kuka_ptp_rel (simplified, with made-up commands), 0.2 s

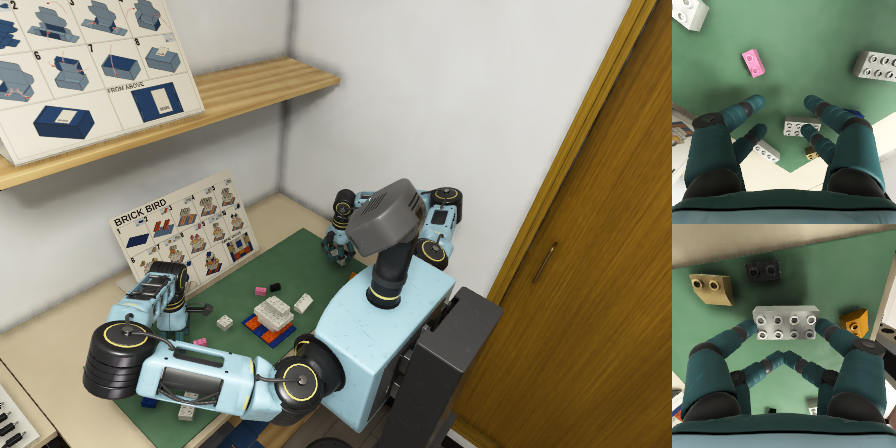R joints 107 80 -122 109 -92 75 35, 416 -390 51, 0 0 -100, -99 12 0, 57, tips 19 -34 131, 19 39 131, -19 5 124, -19 -6 124. L joints 112 44 -124 103 102 -69 7, 472 193 87, 0 -1 -100, -70 71 -1, 40, tips 18 28 131, 19 -28 131, -19 -28 131, -19 28 131. Torso joints 658. Base. Camera -180 582 1027, 43 -68 -59, -78 -61 14

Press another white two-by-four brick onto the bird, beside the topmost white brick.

R: PTP_REL {A1 1.38, A2 -1.85, A3 1.19, A4 3.82, A5 0.82, A6 2.04, A7 4.62}
R: GRIP(41.6)
L: PTP_REL {A1 -1.66, A2 4.36, A3 0.07, A4 -4.03, A5 -1.07, A6 -0.86, A7 0.12}
L: GRIP(40.2)
